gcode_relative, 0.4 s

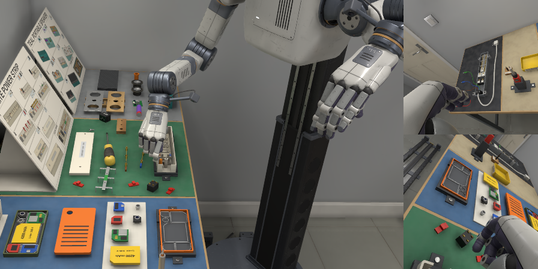R 412 -107 65, 1 4 -100, 70 71 3, 24, tips 16 18 107, 17 71 108, 6 44 74, -10 40 66, -21 39 60. L 428 455 466, 0 0 -100, -100 0 0, 96, tips 15 12 123, 21 -106 124, 4 -106 125, -13 -107 122, -28 -104 102. Base. Camera 1131 881 846, -58 -65 -49, -78 62 10

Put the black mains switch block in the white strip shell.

T1 G91 G1 X19.8 Y17.2 Z-0.5 A-0.6 B0.5 C-8.5 S16.3
T1 M100 (thumb) 0.0 -0.3 -0.2
T1 M100 (index) 0.4 -3.8 -1.5
T1 M100 (middle) 0.0 0.0 -1.0
T1 M100 (little) -0.2 0.0 -1.6
